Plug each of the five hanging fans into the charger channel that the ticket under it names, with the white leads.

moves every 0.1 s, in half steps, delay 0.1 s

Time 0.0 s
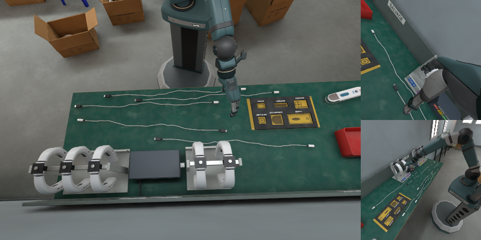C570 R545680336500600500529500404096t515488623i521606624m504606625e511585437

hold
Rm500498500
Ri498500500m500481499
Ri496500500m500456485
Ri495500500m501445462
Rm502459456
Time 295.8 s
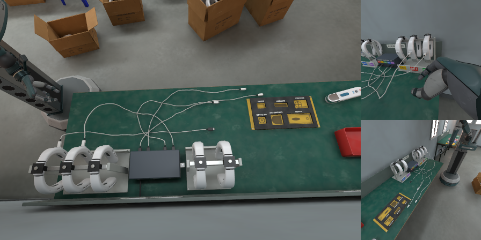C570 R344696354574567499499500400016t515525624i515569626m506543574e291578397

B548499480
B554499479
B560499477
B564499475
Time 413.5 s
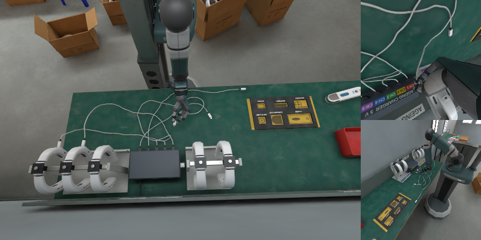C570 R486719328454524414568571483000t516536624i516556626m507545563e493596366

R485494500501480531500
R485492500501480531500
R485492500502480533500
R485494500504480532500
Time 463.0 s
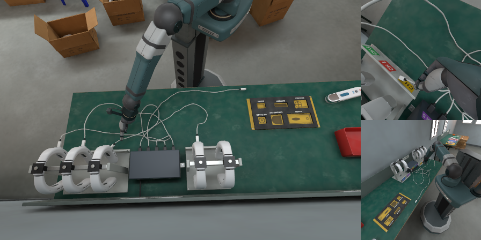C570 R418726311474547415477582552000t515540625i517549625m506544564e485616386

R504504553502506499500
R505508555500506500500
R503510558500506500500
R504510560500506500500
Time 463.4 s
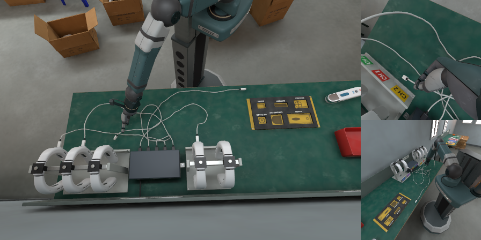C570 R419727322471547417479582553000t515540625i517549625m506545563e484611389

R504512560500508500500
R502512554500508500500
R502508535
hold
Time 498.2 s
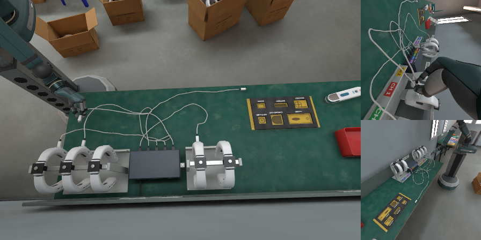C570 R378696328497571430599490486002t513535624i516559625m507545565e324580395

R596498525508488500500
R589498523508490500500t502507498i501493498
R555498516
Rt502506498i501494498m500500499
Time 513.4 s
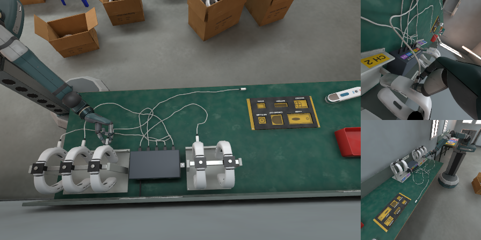C570 R410702298515531406598508518000t519536624i517558625m507545563e328618383

R505492494503500501500
R505494494503500501500
hold
hold
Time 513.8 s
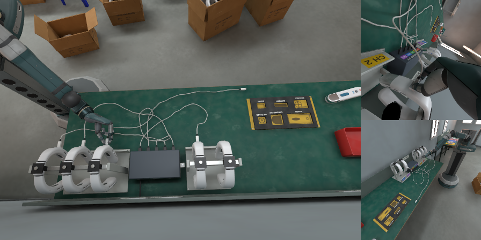C570 R410702298514533407598508518000t520536624i517558625m507545563e328617383

Rt501533484i505467482
Rt503538479i507463477
R504496492t502539478i507462476
hold
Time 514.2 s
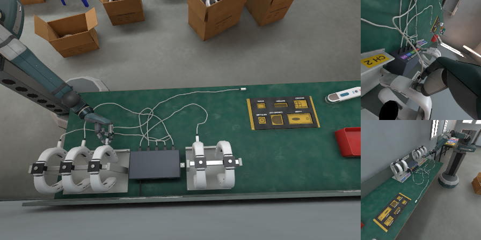C570 R410702298514533407598508518000t521537624i516558625m507545563e328617383

R504498492
R503498491
R503498489499502498500
R502498487
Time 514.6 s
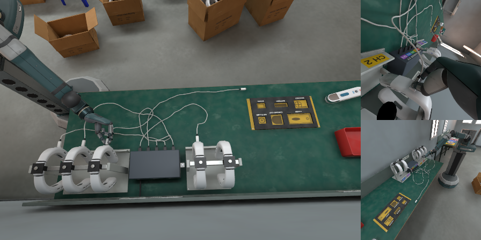C570 R410701298514533407598508518000t522538623i516558625m507545563e328617383

R504498486
R503498484
Rt498537479i509461475
Rt499537479i509462476
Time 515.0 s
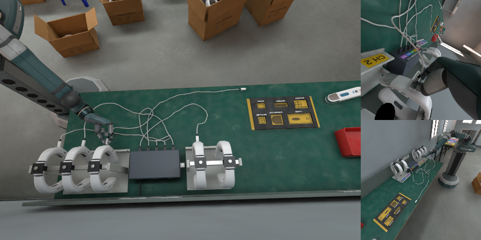C570 R410701298514534407598508518000t523538623i516558625m507545563e328617383

hold
R503500484
hold
R504500486
hold
R503502484
hold
R502504485
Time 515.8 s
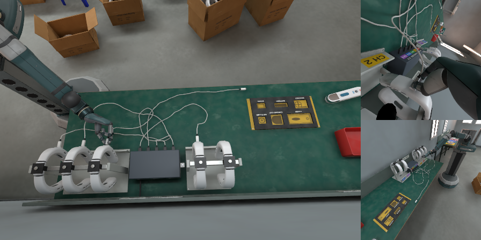C570 R410702298514534407598508518000t523538623i516558625m507545563e328617383

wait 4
R502502487t498532483i507466480
R503502489t497529486i506469484
R501502491t497526488i506472486
R502500493497500499500t496524489i505473487
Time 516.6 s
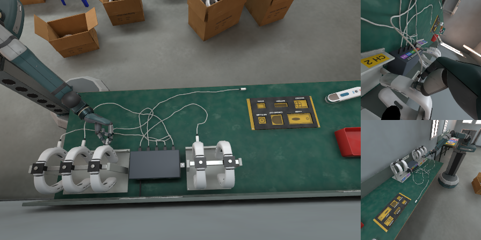C570 R410702298514533407598508518000t523538623i516558625m507545563e328617383

R500500494489498497500t496523490i505474488
R500500494479496494500t496522491i505475489
R500500494474496491500t496521491i504476489
R500498494472498490500t497520492i505476490
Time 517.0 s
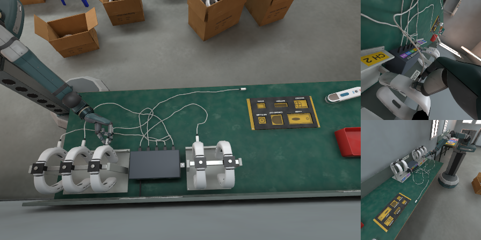C570 R410702298516526405598507518000t522538623i516558625m507545563e328619383

R500496494472498490500i504477490
R503496495472498492500
R503498495481500493500
R503498495t497520492
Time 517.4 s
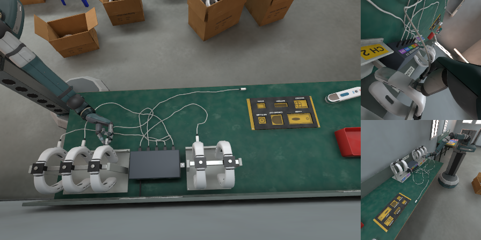C570 R410701298519506402598505519000t522538623i516559626m507545563e329626382

R503498495
R505498494
R505498494
hold
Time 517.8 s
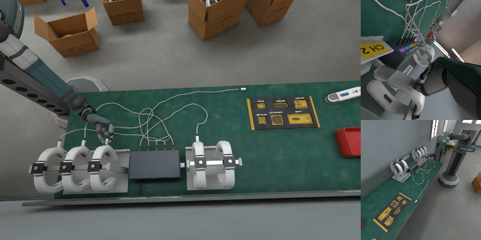C570 R410702298519504402598504519000t521538623i516559626m507545563e329627382

hold
R503498495498500507500t499523490i505474488
R505498494496500514500t499524490
R505496494495498516500
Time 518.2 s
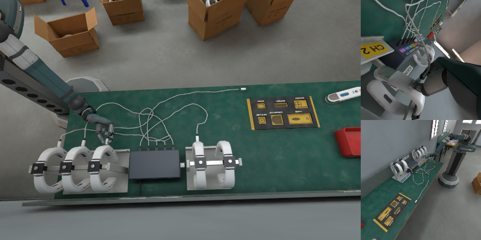C570 R410702298519504402598508519000t521538623i516559625m507545563e329626382

R504496492494498514500
R504496492497500509500i505473488
R503498491
hold
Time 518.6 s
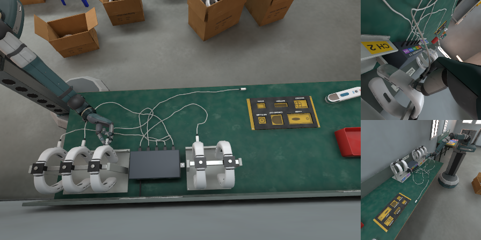C570 R410702298520504402597517520000t522538623i516559626m507545563e329625382

R505498490
hold
hold
R504498492500500494500t497518493i504478491
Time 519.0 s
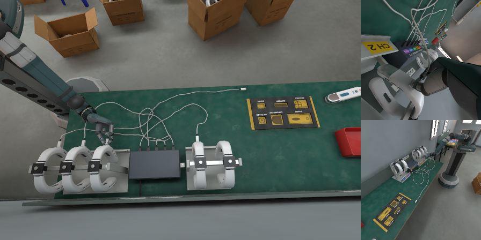C570 R410702298520504402596517520000t522538623i516559626m507545563e329625382

R505498494503502489500t497514495i503482493
R505498494504502486500t497511496i503485494
R503496497502502487500t497509497i502487495
R503498495501500491500t497508497i502489496
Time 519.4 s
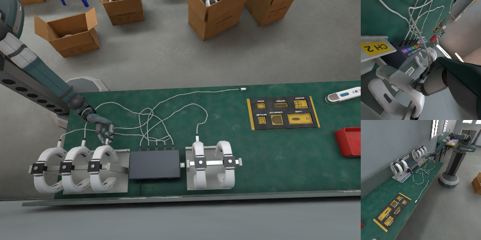C570 R410702298519505402598509520000t522537623i516559626m507545563e329626382

R503498495t497507498i501490497
R503496495499500498500i502491497
Rt498507499i501491498
R501498497t498506499i501492498
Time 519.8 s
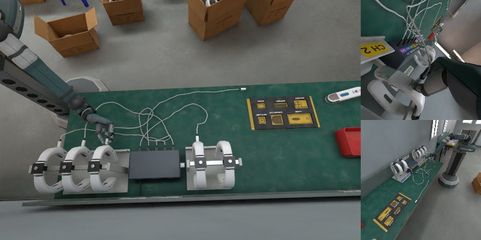C570 R410702298519505402598507519000t521536624i516559625m507545563e329626382

R502498499
R503498501
Ri501493498
hold
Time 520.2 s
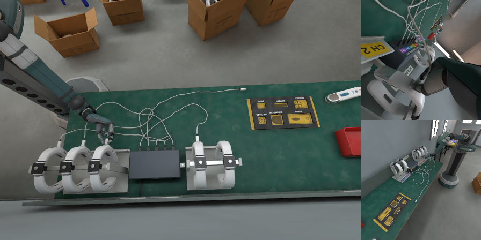C570 R410702298519505402598506519001t520536624i516559626m507545563e329626382

Rt498506498i501494498m500500501
Rt499506498i501493498
hold
Ri501494498
R501498502t498505498m500500501
Ri501495499
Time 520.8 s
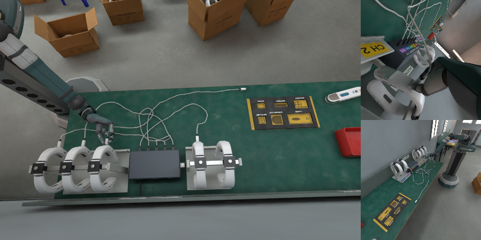C570 R410702298519504402598506520001t520536624i516559626m507545564e329626382

R501500504m500499502
R502500506t497505499i500496499
R500500506m500500502
R500500506t498504499
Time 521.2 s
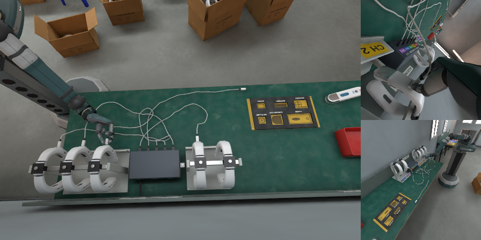C570 R410702299519504402598506520002t519535624i516559626m507544566e329626382

R500500508500500500500
Rm500500501
hold
R499500504
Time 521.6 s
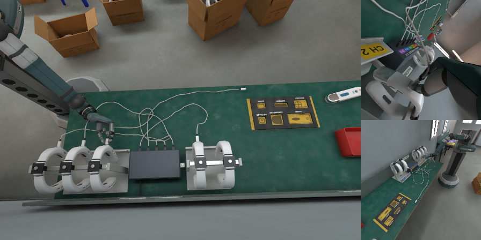C570 R410702299520504402598506520002t519534625i516559626m507544567e329626382

hold
hold
R499502504500500500500
Rt499504499m500500501
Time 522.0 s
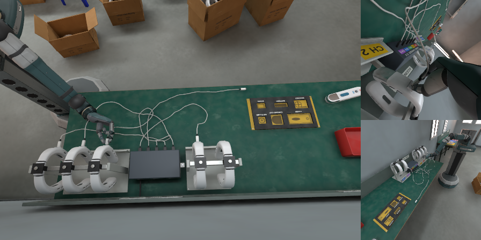C570 R410702300520504402598506520002t518534625i516559626m507544567e329626382

R500502506
R500502508i501497499
R500504508t499504499m499499501
R498504507500500500500
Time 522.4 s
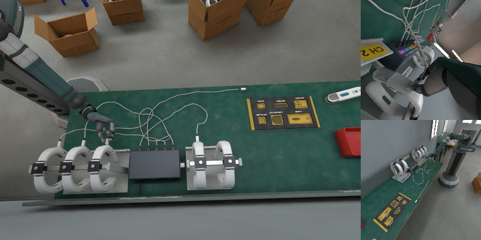C570 R410702301520504402598506520002t518534625i516559626m507544568e330626383

Rm500500501
Rt498502499m500500501
R500500500
hold
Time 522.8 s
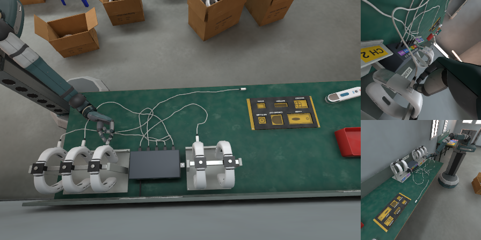C570 R410703301520504402598506521000t516538623i517556625m506544569e330625383

hold
Rt500501501i500497501m500500505
hold
Rt500502501i500495500
Rt499504500
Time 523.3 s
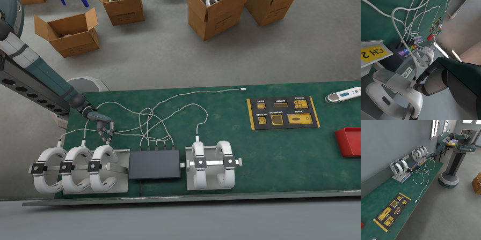C570 R410703301520504402598506521000t516538624i516554626m506543574e330625383

Rt500501500i500499499
Rt500491500i499511500
Rt500491500i498513501
Ri499509499
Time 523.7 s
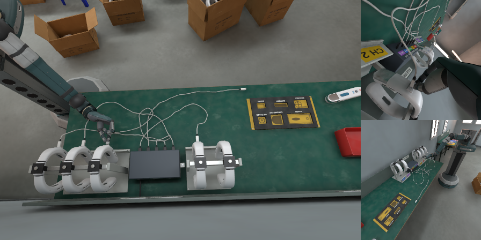C570 R410703301520504402598506521000t515536625i516556626m506543574e330625383

hold
hold
hold
R500502500
R500506500
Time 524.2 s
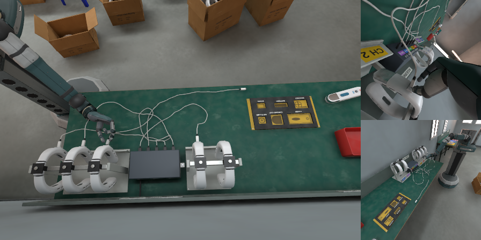C570 R410703301520504402598506521007t515531624i515562625m506544575e330626383

R499510498
R499510498
R499508498
hold
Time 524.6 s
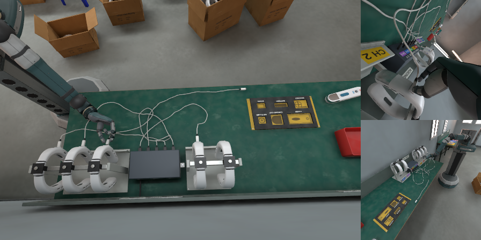C570 R410704301520504402598506520007t515531624i515562625m506544575e330627383

R500502500
Rt500503500i500499500
Rt500506500i500496500
Rt500506500
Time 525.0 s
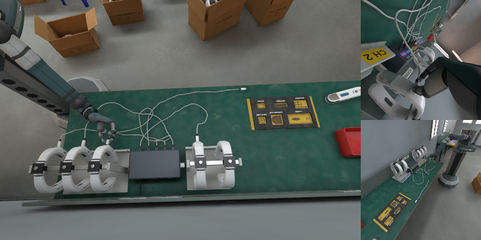C570 R410705301520504402598506520004t515533625i515561625m506544575e330628382

Rt500506500i501496500
Rt500504499i500497499
Rt501508497i501492497m500500497
Rt501513495i502488495
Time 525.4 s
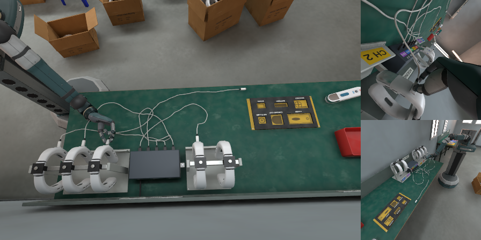C570 R410705301520504402598506520002t515535625i516560626m506544575e330628382

Rm500500497
Rt501514495i502488496m500500497
Rm500500497
Rm500500497
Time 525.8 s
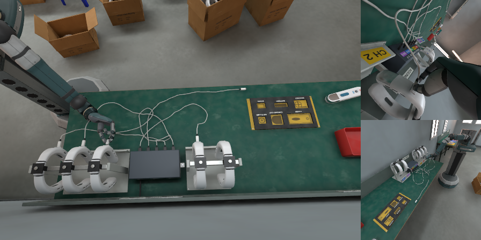C570 R410705301520504402598506520000t515536624i516559625m506544570e330628382

Rt501513496m500500497
hold
R501502502m500500497
hold
Rm500500497
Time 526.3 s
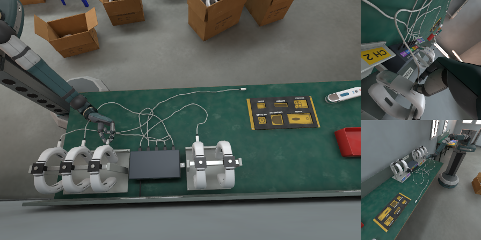C570 R410705301520504402598506520001t515535624i516558625m507544566e330628382

hold
hold
R503496501504500499500t501516494i502486495m500501498
R502492499508500498500t502518493i503484494
R502490499511502495500t502519493
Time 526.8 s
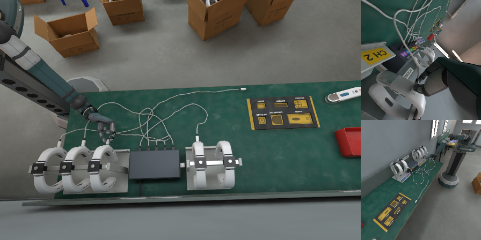C570 R410705301520506402598505520001t515536624i516558625m507545563e330627383

R501490497511502495500
R503488497509502495500
R503488497510502497500
R503490495511502496500
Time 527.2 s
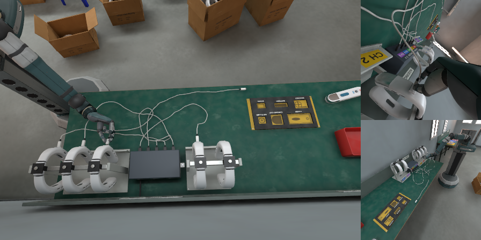C570 R410703301520513403598500520001t516536624i517559625m507545563e329624383

R503490495509502495500
hold
hold
R503498495500500500500
